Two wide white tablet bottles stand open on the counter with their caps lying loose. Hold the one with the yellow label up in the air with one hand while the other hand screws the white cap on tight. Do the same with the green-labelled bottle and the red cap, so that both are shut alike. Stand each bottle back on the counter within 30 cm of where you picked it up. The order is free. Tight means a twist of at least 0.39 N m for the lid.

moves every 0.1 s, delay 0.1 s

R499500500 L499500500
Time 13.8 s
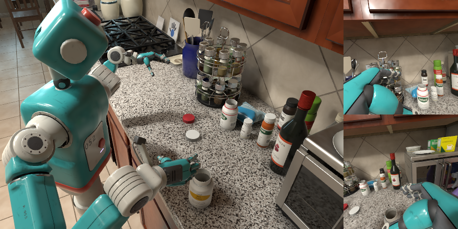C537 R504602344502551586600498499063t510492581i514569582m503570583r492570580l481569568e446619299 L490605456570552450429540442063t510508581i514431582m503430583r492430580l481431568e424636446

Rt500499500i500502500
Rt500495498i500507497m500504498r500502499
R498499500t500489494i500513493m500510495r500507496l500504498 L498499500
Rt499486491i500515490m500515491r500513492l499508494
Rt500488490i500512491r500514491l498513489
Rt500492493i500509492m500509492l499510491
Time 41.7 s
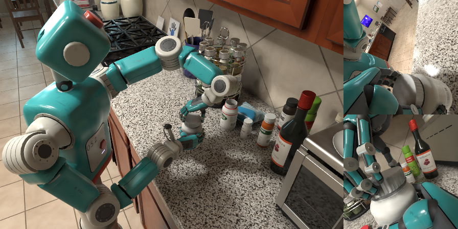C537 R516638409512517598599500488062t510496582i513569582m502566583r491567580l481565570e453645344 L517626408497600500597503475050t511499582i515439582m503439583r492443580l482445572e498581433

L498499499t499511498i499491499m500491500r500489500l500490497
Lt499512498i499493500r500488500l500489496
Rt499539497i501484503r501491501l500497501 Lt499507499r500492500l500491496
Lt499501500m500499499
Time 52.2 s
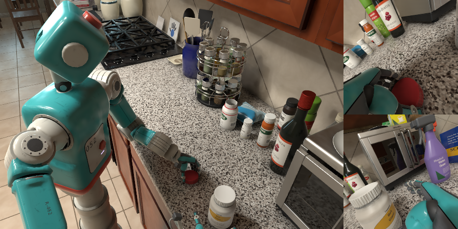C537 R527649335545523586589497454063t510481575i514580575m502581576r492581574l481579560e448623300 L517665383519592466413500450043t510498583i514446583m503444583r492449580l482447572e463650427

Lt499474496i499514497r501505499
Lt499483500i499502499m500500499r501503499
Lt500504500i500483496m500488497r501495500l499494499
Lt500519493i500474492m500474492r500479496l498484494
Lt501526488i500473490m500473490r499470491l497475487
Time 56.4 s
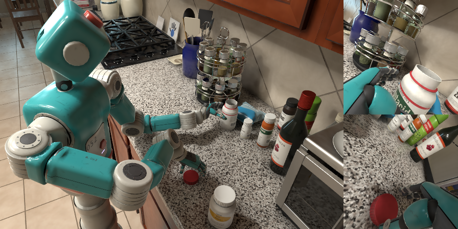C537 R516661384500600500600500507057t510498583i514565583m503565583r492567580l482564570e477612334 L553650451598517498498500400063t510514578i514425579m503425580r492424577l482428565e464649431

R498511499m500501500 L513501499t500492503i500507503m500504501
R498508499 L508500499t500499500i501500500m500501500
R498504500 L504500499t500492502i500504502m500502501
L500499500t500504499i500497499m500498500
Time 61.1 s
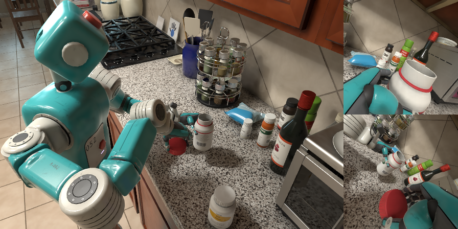C537 R503617370500600500580500560044t510507582i514560584m502560583r491557580l482558572e468591310 L524635403550518415414499449055t510505582i514440583m503440583r492439580l482442572e449637455

L474498457500532499500
R498499499 L474498456500531499500
L474499457500530500500
L476499462500528500500t500471501r500506500
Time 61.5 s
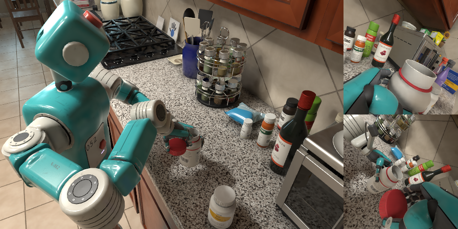C537 R503617370500600500580500559044t510507582i514560584m502560583r491557580l482558572e468590310 L513635384508517402400500492055t510505582i514440583m503440583r492439580l482442572e461630459

L480499468500524500500
L485499475500518500500
L489499482500513500500
L493499490500508499500
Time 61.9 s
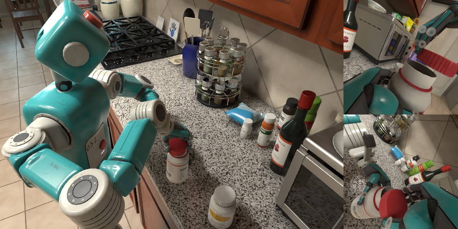C537 R503617370500600500580500559044t510507582i514560584m502560583r491557580l482558572e468590310 L504634371477517404403499523056t510506582i514440583m503440583r492439580l482442572e473626456

hold
hold
hold
hold
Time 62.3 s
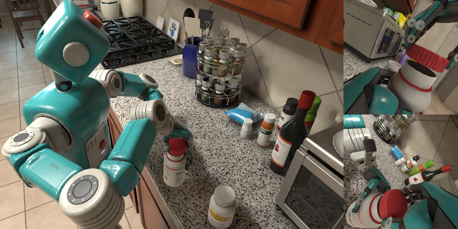C537 R503617370500600500580500559044t510507582i514560584m502560583r491557580l482558572e468590310 L503634370472517405404500528056t510506582i513440583m503440583r492439580l482442572e474625456

hold
R499500499 L498500500
hold
L498500500
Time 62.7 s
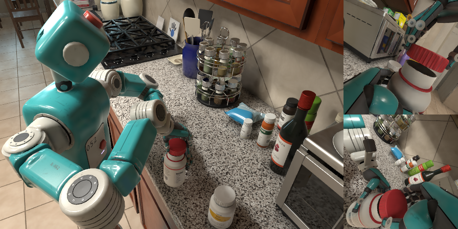C537 R503617370500600500580500559044t510507582i514560584m502560583r491557580l482558572e468590310 L503634370472517405404500528056t510506582i513440583m503440583r492439580l482442572e474625456

hold
hold
R496500493 L496499493501500499500
R493499487 L495499487501500498500
R492499485 L494499485501500498500
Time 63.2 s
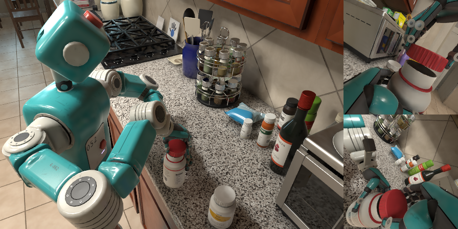C537 R502618368500600500580500559044t510507582i514560584m502560583r491557580l482558572e467591309 L503635369473518406404501528056t510506582i513440583m503440583r492439580l482442572e474626456

R492499487501500501500 L495499487501500498500
R495500493t499530491i498486500r502496499 L496499493
R497500498500500500500 Lt499472501l500499500
hold
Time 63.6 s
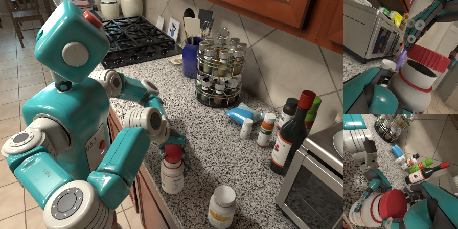C537 R500618364500600501580500559044t509507582i513560584m502561583r492557580l482558572e463591305 L502634364473520406404502528056t510506582i513440583m503440583r492439580l482442572e475630452

R499499500
hold
R498500498502499498500t502530491r500495500
R495501497504496495500
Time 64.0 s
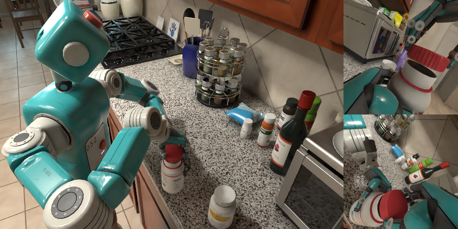C537 R500617364500600501580500560044t508507582i513560584m502561583r492558580l482558572e463591305 L502634364473519406404502528056t510506582i514440583m503440583r492439580l482441572e475630452

R494503497505494494500
R496504497505494495500
R498504498503495496500t503530491
R500502500501495498500
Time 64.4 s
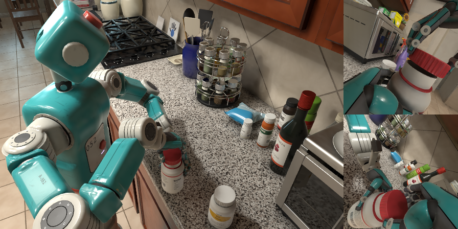C537 R499619363507599508575490565044t508507582i513560584m502561583r492557580l482558572e460595302 L502634364473519406404502528056t510506582i514440583m503440583r492439580l482441572e475630452

R501501502500495500500
R501500502500496500500
R500501502499496501500
R500502502496494504500 Lt500473501m500509499r501506500l500501500
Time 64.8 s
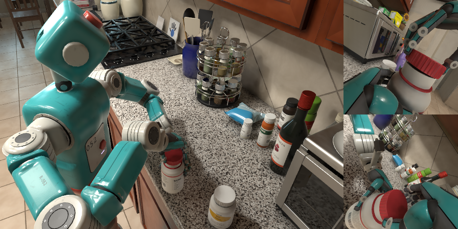C537 R500619364507599508571489570044t509507582i513560584m502561583r492557580l482558572e460596301 L502634364473519406404502528056t510506582i513440583m503440583r492439580l482441572e475630452

R500503501495494505500
R499504500495496504500
R498504500497499502500 Ll500502500
R498504500499500501500
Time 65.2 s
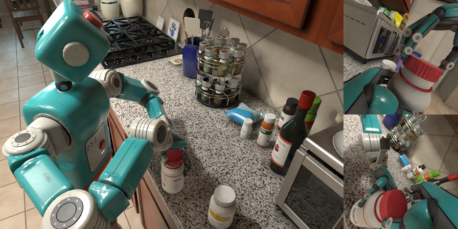C537 R500621364501600502566498575044t509507582i513560584m502561583r492557580l482558572e462595304 L502634364473519406404502528056t510506582i513440583m502440583r492439580l482442572e475630452

R498503499
hold
hold
hold
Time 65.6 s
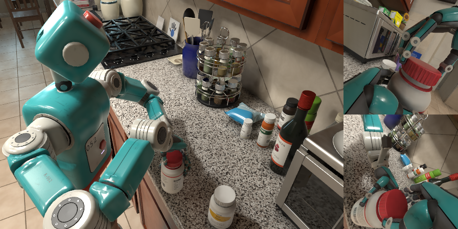C537 R500622364500600502566499575044t509507582i513560584m502560583r492557580l482558572e463596304 L502635364473519406404502528056t510506582i513440583m502440583r492440580l482443572e475630452

hold
hold
R498501500499516500500
R498501501499532501500t503534488i500483500m501484498 Lt500467500i500523498m501511499r501507500l500502501
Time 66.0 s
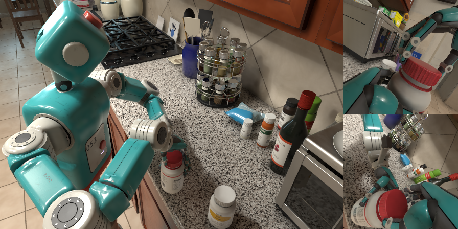C537 R500622364500600502568499573044t509507582i513560584m502560583r492557580l482558572e462596304 L502635364473519406404502528056t510506582i513440583m502440583r492440580l482443572e475630452

R498501502500544501500t503536487i500482499m501483497 Lt500465499i500524497
R499501502500550501500
R499500501500554500500
R500500501500555500500t504536486 L499499500l500501500
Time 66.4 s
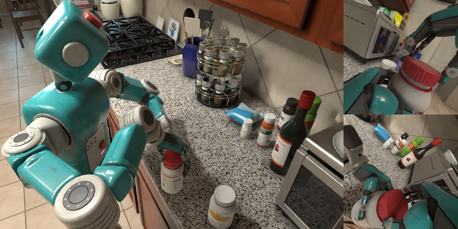C537 R500622364499600501598500518043t509507582i514560584m503560583r492557580l482558572e466592308 L502635364473519406404502528055t510506582i513441583m502440583r492440580l481443572e475630452

R500500502501555500500r500495500e519486535
R499501501500554501500e513474537
R499501500500553501500e506465538
R499500500500554500500e501465540
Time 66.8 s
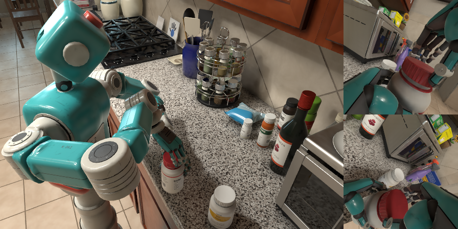C537 R501623365499600501582501442043t509507582i514560584m503561583r491557580l482558572e474584322 L502635364473519406404502528055t509506582i513441583m502440583r492440580l481442572e475630452

R500500499500554500500
R501500499501554500500e509509526
R500500499501554500500t505533489i498484500m501484498
R500500498500553500500t506536486i498482499m501483497
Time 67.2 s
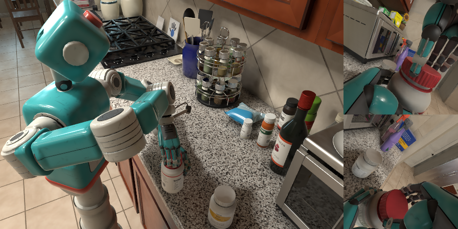C537 R501622365500600501517502401043t508507582i514560584m503561583r491557580l482558572e475577336 L502635365473519406404502528055t509506582i513441583m502440583r492440580l481442572e475630452

R499500498500553501500
R499501498500553501500
R499500498500554500500r501496500
R499500498500554500500e501503508
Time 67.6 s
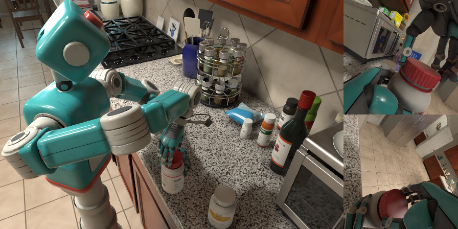C537 R502623365499600501443500418043t510507582i513560584m503561583r491556580l482558572e477580343 L502635364473519406404502528055t509505582i513441583m502440583r492440580l481442572e475630452

R498500498500553500500
R498500498500552500500e503513489
R498501497500545500500e504517483 Lt502465499m501511498r500507500l500503501
R498501497500536500500e503517482
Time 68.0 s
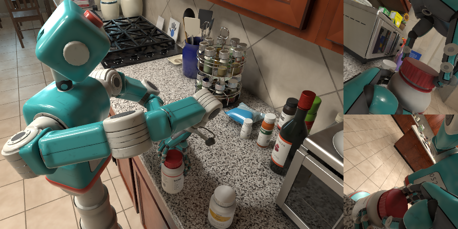C537 R502623364500600501402500481043t511508582i513561584m503561583r492557580l482558572e478583342 L502635364473519406404502528055t509505582i513440583m503440583r492439580l481442572e475630452

R498500498500521500500
Rt503535487r501495500
Lt502465499l500501500
hold
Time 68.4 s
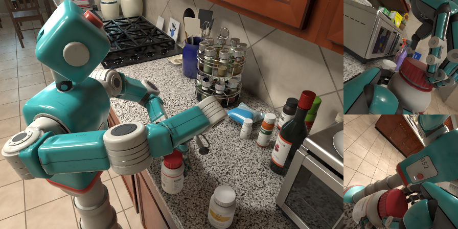C537 R502623364499600501400499506043t511508582i513561584m503561583r492556580l482558572e478587337 L502634364473519406404502528055t510505582i513440583m503440583r492440580l481443573e475630452

hold
R497500498500509499500
R497500498500519499500
R497501498500524499500t502535486
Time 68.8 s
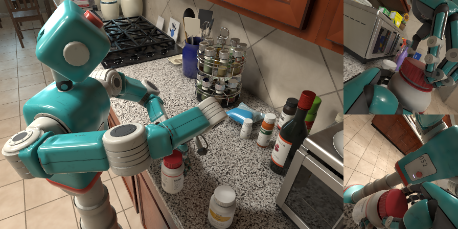C537 R502623364499600501401499516043t511508582i513561584m503561583r492556580l482558572e478587336 L502634364473519406404502528055t510506582i513441583m503440583r492440580l481443572e475630452

R497501499500525499500
R498500499500524500500
R498500499500524500500 Lt502465499l501502500
R498500499500525500500e495504483
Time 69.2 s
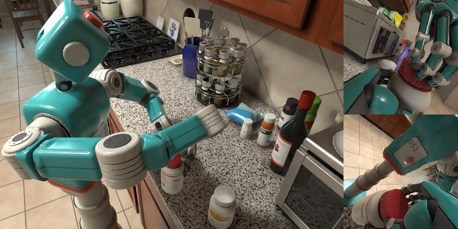C537 R502623364499600501415499553043t505508581i514560584m504562583r492558580l482558572e476586327 L502634364472519406404502529055t510506582i513441583m503440583r492439580l481443572e475630452

R497500499500524500500t509534487m499481497r501494499
R498500499500518499500t512534487
R498500499500513499500t515535487
R499500499500510499500
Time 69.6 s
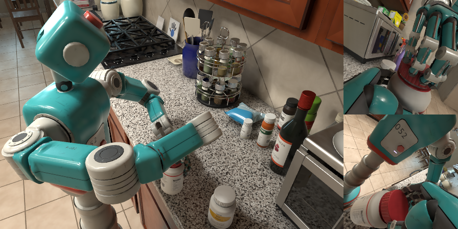C537 R501623363500600501430499572042t501508581i515560584m505562583r492559580l482558572e474587322 L502634364472519406404502529055t510506582i513441583m503440583r492440580l482443572e475629452

R499500499500509499500t517535487r499493500
R498500499500499500500t518535486m497481497 L498499500500500500500
hold
hold
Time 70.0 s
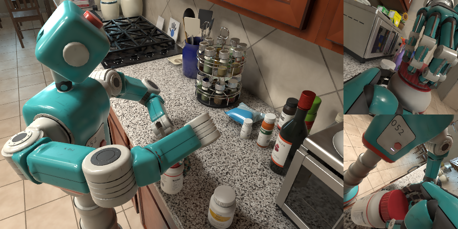C537 R501623363499600502433498574043t506508581i515560584m504562583r491559580l482558572e474587321 L502634364470519406405502531055t510506582i513441583m503440583r492440580l482443572e476628452

Lm500511498l499502501
R498500499t515536485i496482499
Rt512530490i497485499m499486498r500495500
Rt505512499i499495501m499494500r500498500
Rt500499500i501501500m500501500r500501500l500501500
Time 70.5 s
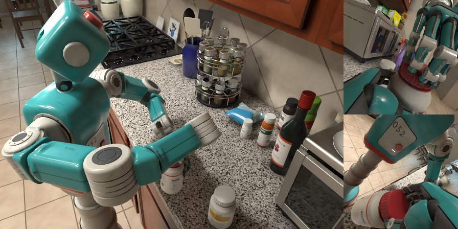C537 R501623363499600502432498573043t506508582i515560584m504562583r491558580l482558572e474587321 L502634364470519406405502531055t510506582i513441583m503440583r492440580l481443573e476628452

Rt500497499i500503500m500503500r500503500l500503499
Rt500495499i500505499m500505500r500505500l500505498 Ll500501500
Rt503483499i499514495m499511498r500509500l500506497
Rt503487500i499512495m499507499r501506500l500506497
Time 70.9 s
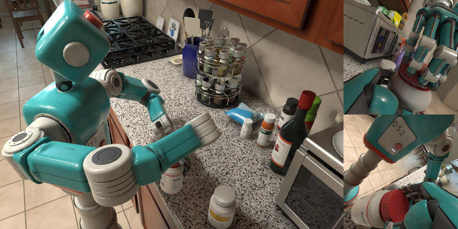C537 R501623363499600501433498574049t506505581i515563584m504565583r491562580l482560572e474587321 L502634365471519406405502530055t511506582i513441583m503440583r492440580l481444573e476629452

Rt504493500i499506498m499501500
Rt502501501i499497502m500495501l499504498
Ri499493503
R498498499t501502501 Lt499465499l501501500
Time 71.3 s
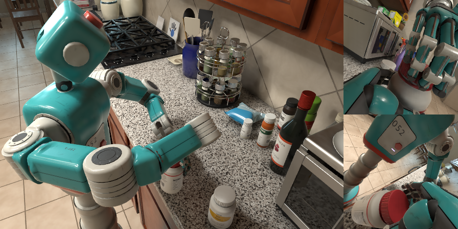C537 R501623363499600501433499574063t509493581i514573580m503569582r492568580l482564570e474587321 L502634365472519406404502529055t511506582i513441583m503440583r492440580l481444572e475629452

R497487497500502499500
R496476494501505497500
R493478481502515492500 L498500499
R489489466503527487500 L499500500t498465499r501507500
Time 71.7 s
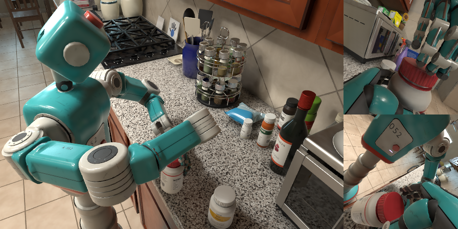C537 R501617362503600502438500578062t510495582i514567583m503567583r492568580l482564570e469583315 L502634365472519406404502529055t511506582i513441583m503440583r492440580l482444572e475629452

R486498458504533485500 L506501508
R486503458505534484500 L515504519
R487506460504535484500 L523506529500500499500
R488507461504534484500 L528507536
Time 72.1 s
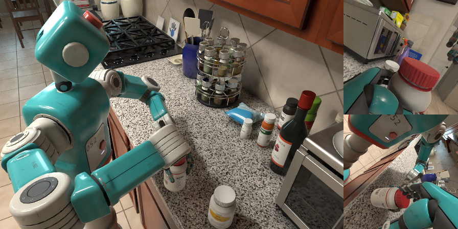C537 R497616347523597502475504597062t510495582i513567583m503567583r492568580l482564570e453582299 L505635368472519406404502529055t510506582i513441583m503440583r492440580l482444572e476625455

R489506465504530486500 L531508539501499499500
R490504470503526488500 L531508539501499499500
R492503478502520491500 L530510537
R495503484502514493500 L529513535500500499500
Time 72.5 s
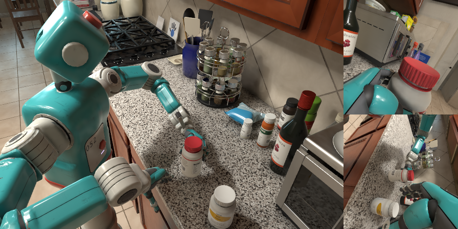C537 R493618332542591493520499598062t510495582i513567583m503567583r492568580l482564570e431588290 L518639384473520406404503529055t510506582i513441583m503440583r492440580l482444572e478614459

R497502491501508496500 L522518528
L515522519
L508521511
L503517505
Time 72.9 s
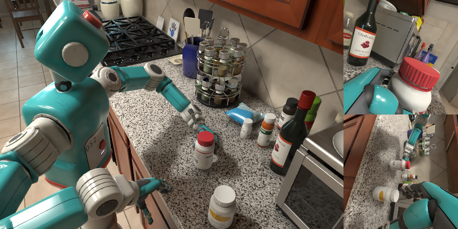C537 R492619327546588488533495594062t510495582i513567583m503567583r492568580l482564570e425591289 L528646396473520406404504529055t510506582i513441583m503440583r492440580l482443572e481616457

L499509501
L498503500
hold
hold
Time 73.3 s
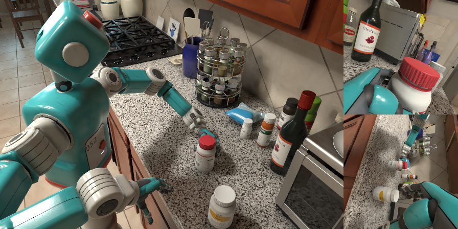C537 R492619327546588488533496594062t510495582i513567583m503567583r492568580l482564570e425591289 L529651397473520406404504529055t510506582i513441583m503440583r492440580l482443572e481618455

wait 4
Lt498464499l499502500
hold
hold
Lt499480502i500513500m500506500r500504500l500501500
Lt500498500i500501500m500501500r500501500l501500500
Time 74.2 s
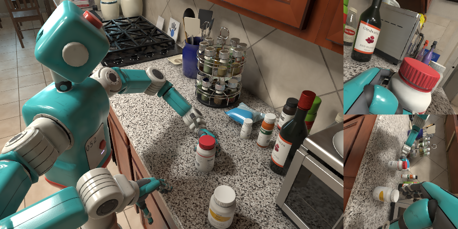C537 R492619327546588488533496594062t510495582i513567583m503567583r492568580l482564570e425591289 L529651397473520406404504529055t509506582i513441583m503440583r492440580l481444572e481618455

Lt501502499i500498500m500498500r500498500l500497500
Lt500504498i500496500m500496500r500496500l500495499
Lt500506497i500491499m500487498r500488499l500491497
Lt500512493i500483494m500484496r500486496l500485492
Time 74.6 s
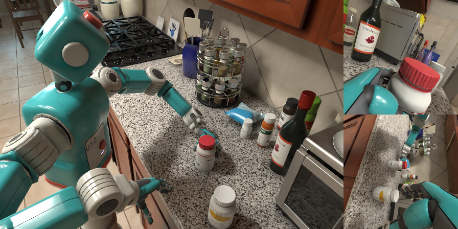C537 R492619327546588488533496594062t510495582i514567583m503567583r492568580l482564570e425591289 L529651397473520406404504529062t510509580i513437583m502437583r492437580l481440571e481618455

Lt499508496i500487494m500487495r500489496
Lt500502499r500493496
Li501498498r500496498
Ll500498498
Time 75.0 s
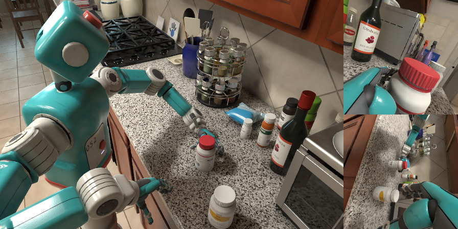C537 R492619327546588488533496594062t510495582i513567583m503567583r492568580l482564570e425591289 L529651397473520406404504529063t510517576i513423577m502422578r492423576l481426564e481618455

hold
Ll500498498
hold
Ll500498499
L500497506
L504493518
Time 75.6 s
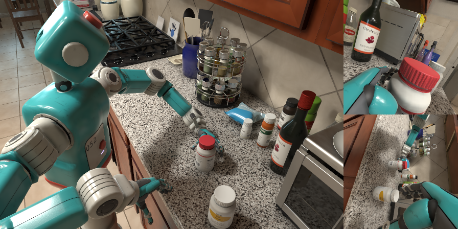C537 R492619327546588488533496594062t510495582i513567583m503567583r492568580l482564570e425591289 L529651397473520406404504529063t510516577i514423577m502422578r492422576l482425563e481618455

L507486529
L509477537
L509469535
L506465526
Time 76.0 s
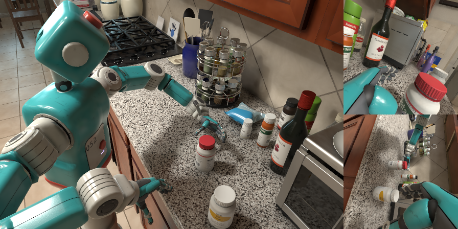C537 R492619327546588488533496594062t510495582i513567583m503567583r492568580l482564570e425591289 L533644410473520406404504529063t510516577i514423577m502422578r492422576l482424562e481614457

L503466516
L501472509
L500481505
L500491502
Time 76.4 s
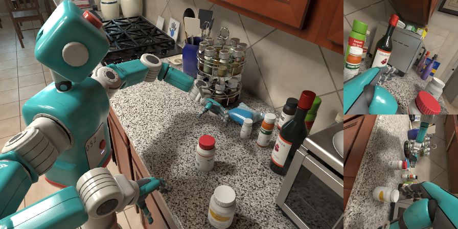C537 R492619327546588488533496594062t510495582i513567583m503567583r492568580l482564570e425591289 L535631417473520406404504529063t510516577i514423577m502422578r492422576l482424562e478607461

hold
hold
hold
hold
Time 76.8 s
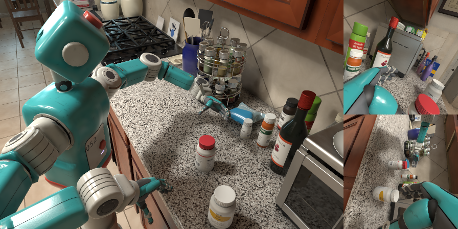C537 R492619327546588488533496594062t510495582i513567583m503567583r492568580l482564570e425591289 L535630417473520406404504529063t510516577i514423577m502422578r492422576l482424562e478607461

hold
hold
hold
hold
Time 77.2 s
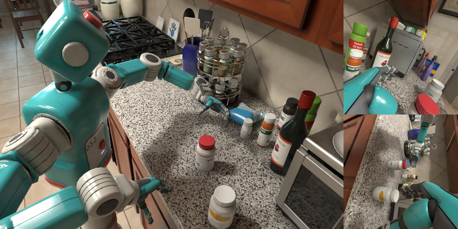C537 R492619327546588488533496594062t510495582i513567583m503567583r492568580l482564570e425591289 L535630417473520406404504529063t510516577i514423577m502422578r492422576l482424562e478607461

hold
hold
hold
hold
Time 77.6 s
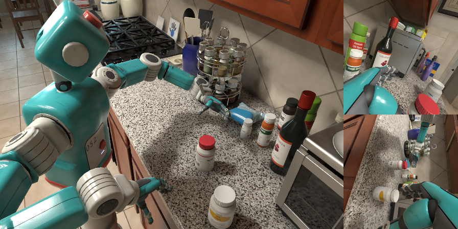C537 R492619327546588488533496594062t510495582i513567583m503567583r492568580l482564570e425591289 L535630417473520406404504529063t510516577i514423577m502422578r492422576l482424562e478607461

done
